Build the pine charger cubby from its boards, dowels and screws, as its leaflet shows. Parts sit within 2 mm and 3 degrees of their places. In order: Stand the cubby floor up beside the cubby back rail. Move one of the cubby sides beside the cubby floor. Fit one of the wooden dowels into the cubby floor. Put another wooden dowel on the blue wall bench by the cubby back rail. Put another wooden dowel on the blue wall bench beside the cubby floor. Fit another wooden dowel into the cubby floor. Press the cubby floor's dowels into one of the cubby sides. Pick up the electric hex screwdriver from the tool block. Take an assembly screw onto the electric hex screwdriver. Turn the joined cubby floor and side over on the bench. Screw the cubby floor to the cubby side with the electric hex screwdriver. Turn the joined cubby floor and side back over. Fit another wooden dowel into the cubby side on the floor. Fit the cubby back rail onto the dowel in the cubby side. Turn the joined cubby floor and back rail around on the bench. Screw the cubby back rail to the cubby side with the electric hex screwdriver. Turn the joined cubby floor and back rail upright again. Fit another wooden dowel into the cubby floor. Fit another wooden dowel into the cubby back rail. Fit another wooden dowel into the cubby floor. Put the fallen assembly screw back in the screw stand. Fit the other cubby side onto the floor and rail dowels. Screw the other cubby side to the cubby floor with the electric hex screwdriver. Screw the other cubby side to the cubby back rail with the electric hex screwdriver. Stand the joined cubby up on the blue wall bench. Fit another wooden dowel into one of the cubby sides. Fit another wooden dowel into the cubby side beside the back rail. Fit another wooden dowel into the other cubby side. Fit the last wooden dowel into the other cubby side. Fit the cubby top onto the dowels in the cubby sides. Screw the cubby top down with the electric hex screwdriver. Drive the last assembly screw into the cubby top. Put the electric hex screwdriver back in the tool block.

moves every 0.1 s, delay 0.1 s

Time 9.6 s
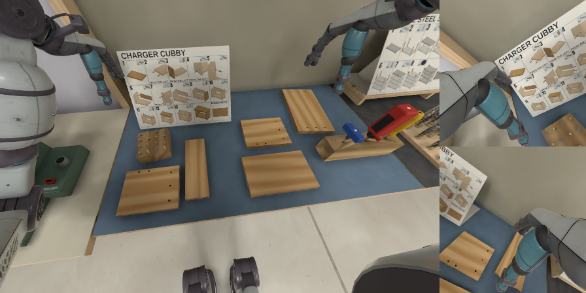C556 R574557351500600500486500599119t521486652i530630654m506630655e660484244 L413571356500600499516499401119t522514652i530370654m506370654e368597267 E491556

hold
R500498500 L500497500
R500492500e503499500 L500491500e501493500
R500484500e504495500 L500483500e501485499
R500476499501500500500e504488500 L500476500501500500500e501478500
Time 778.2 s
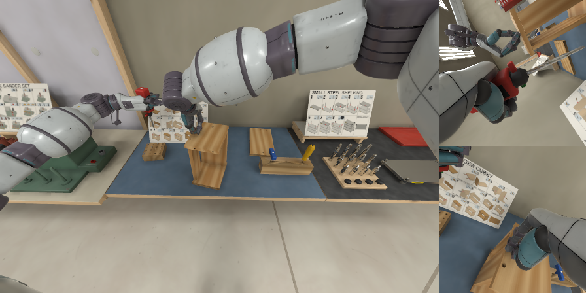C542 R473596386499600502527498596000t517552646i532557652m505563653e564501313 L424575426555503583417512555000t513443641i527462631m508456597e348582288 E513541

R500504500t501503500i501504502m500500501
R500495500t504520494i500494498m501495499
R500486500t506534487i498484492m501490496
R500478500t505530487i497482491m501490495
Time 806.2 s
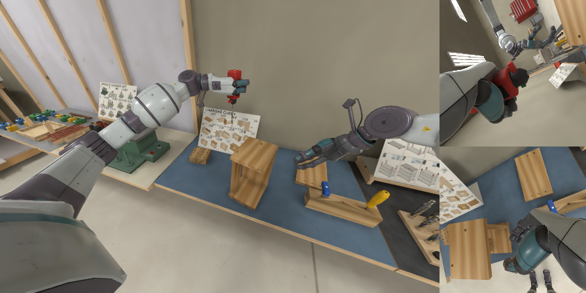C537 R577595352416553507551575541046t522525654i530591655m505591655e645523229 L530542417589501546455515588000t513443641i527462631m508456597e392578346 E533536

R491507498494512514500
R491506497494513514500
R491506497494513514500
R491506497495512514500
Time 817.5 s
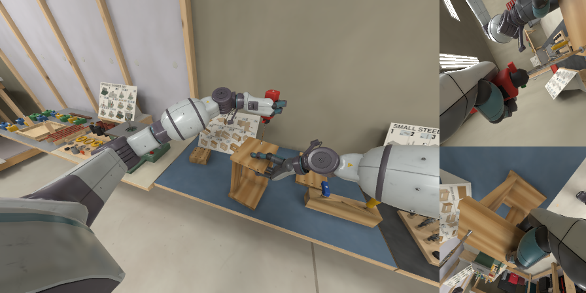C537 R538606367418499557499600501011t522540653i532571655m507572654e639536247 L565557399589504546454514588000t513443640i527462631m508456597e409586351 E533536

hold
L500505500
hold
hold
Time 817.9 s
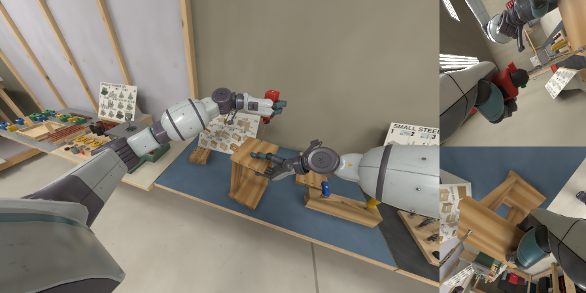C537 R538606366418499557499600501011t522540653i532571655m507572654e639536247 L565558399589503546454513588000t513443640i527462631m508456597e409586350 E533536

hold
L499504499500501499500
L498505498
L498505498500501499500
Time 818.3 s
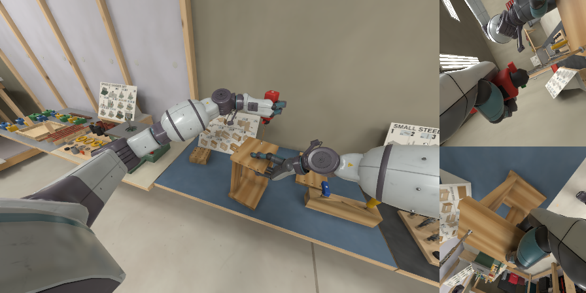C537 R538606366418499557500600501011t522540653i532571655m507572654e639536247 L564558399589503546454514588000t513443640i527462631m508456597e408587350 E533536

hold
hold
hold
hold
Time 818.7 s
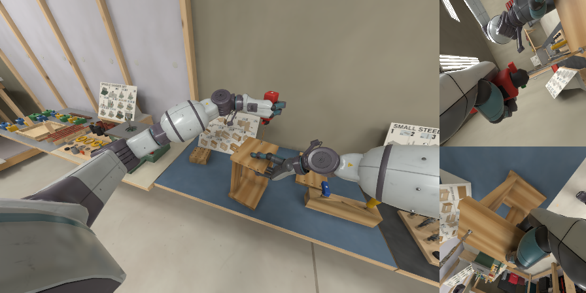C537 R538606366418499557499600501011t522540653i532571655m507572654e639536247 L564558398589502546454513588000t513443640i527462631m508456597e408587350 E533536

Rt506539482 L499504500
hold
L500504500
L500504499
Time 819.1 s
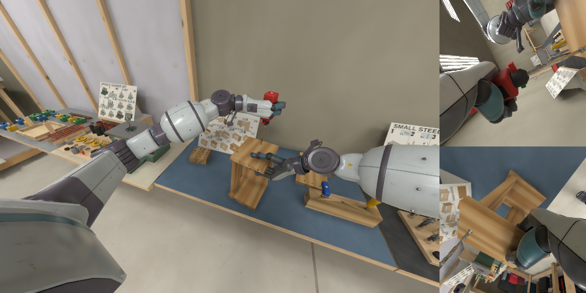C537 R538606366418499557500600501011t522540653i532571655m507572654e639536247 L564559398589502547454513588000t513443640i527462631m508456597e408588349 E533536

L500504499
hold
L500504500
hold
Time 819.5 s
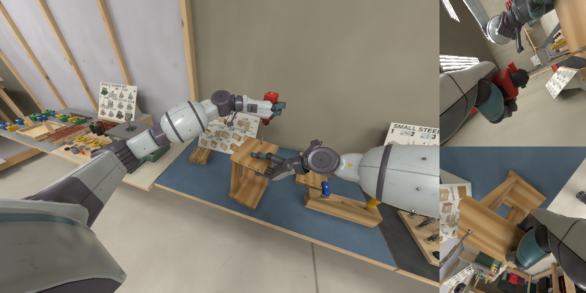C537 R538606366418499557500600501011t523540653i532571655m507572654e639536247 L564559398588502547454513588000t513443640i527462631m508456597e408588349 E533536

L500504500
hold
hold
L500504499
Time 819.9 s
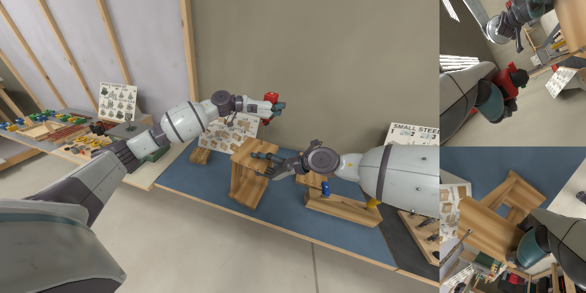C537 R538606366418499557500600501011t523540653i532571655m507572654e639536247 L564559398588502547454513588000t513443640i527462631m508456597e408588349 E533536

hold
L499504500
hold
hold
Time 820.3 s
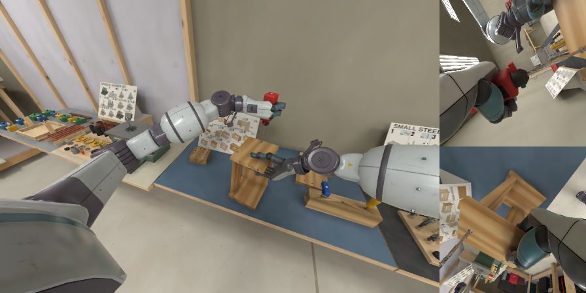C537 R538606366418499557500600501011t523540653i532572655m507572654e639536247 L564559398588502547454513588000t513443640i527462631m508456597e408588349 E533536

hold
hold
L500505499
L500507499
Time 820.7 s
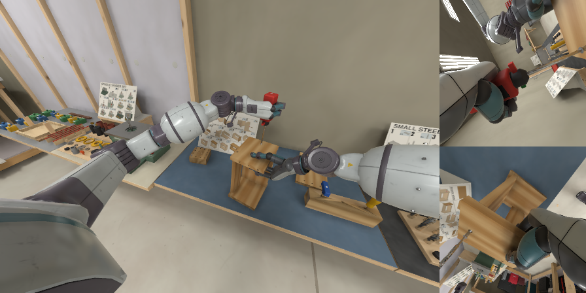C537 R538606366418499557500600501011t523540653i532571655m507572654e639536247 L564559398588502547453513587000t513443640i527462631m508456597e408588349 E533536

hold
L500507500
hold
L500507500
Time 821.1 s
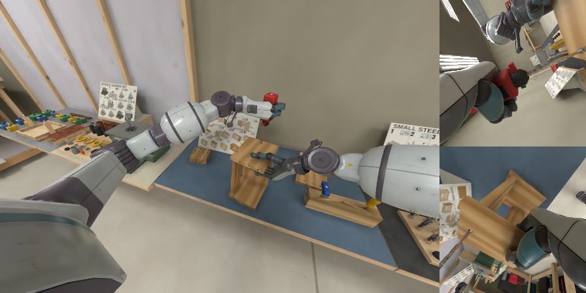C537 R538606367418499557500600501011t523540653i532572655m507572654e639536247 L564560398588502547453513587000t513443640i527462631m508456597e408588349 E533536

L500507500
hold
L500507500
hold
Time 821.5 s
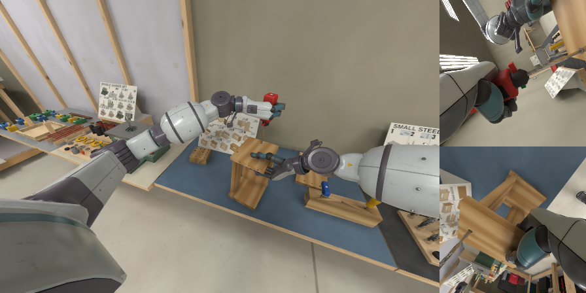C537 R538606367418499557500600501011t523540653i532572655m507572654e639536247 L564560398588503547453513587000t513443640i527462631m508456597e408588349 E533536

hold
L500507499
hold
hold
